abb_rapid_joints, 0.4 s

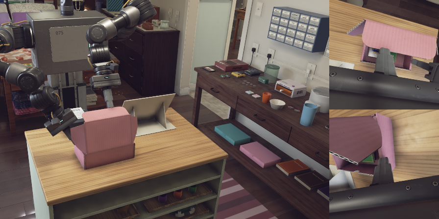R joints 96 33 -110 95 -45 5 -29, 598 -165 80, 19 45 -87, 10 -89 -44, 0. L joints 117 -1 -113 99 -67 -10 10, 592 -18 209, 56 0 -83, 1 -100 0, 0. Torso joints 747. Base. Camera 1722 -447 771, -77 47 -43, 49 87 7
T_ROB_R: MoveAbsJ [96.0,32.8,-109.8,95.1,-45.2,5.1,-29.1], vmax, fine, tool0;
T_ROB_R: g_MoveTo 0.0;
T_ROB_L: MoveAbsJ [117.2,-0.8,-113.1,98.9,-67.3,-10.4,10.3], vmax, fine, tool0;
T_ROB_L: g_MoveTo 0.0;
Set_torso [747.4];
Set_base [0.0,0.0,0.0];

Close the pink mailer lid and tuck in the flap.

T_ROB_R: MoveAbsJ [95.5,32.2,-110.1,94.4,-45.2,5.0,-29.3], vmax, fine, tool0;
T_ROB_R: g_MoveTo 1.5;
T_ROB_L: MoveAbsJ [113.5,-2.4,-116.2,99.7,-66.0,-18.4,12.8], vmax, fine, tool0;
